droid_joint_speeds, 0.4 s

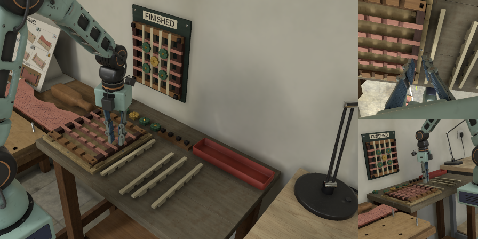R joints 8 16 15 120 -6 45 -12, 429 40 77, 0 0 -100, 40 -92 0, 23. Torso joints 320. Base. Camera -151 -636 725, 67 50 -55, 62 -78 5

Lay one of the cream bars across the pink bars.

[0.04, 0.05, -0.17, -0.07, 0.07, 0.01, 0.41, 0.83, 0.000, 0.000, 0.000, 0.000]
